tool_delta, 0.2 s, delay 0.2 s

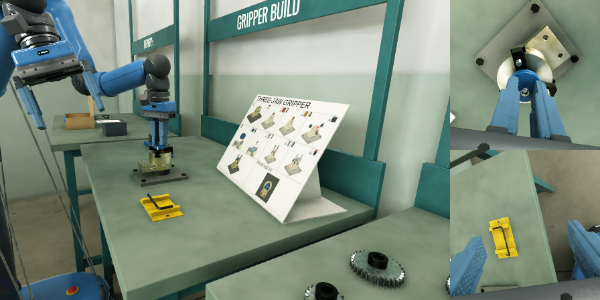R -284 66 511, 39 91 -15, -86 30 -42, 94. L -199 185 844, 0 100 0, -93 0 38, 18. Base. Camera 305, 1 24 97, 100 -3 0

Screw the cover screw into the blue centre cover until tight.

R500500500 L500500500500501399500 B500500500
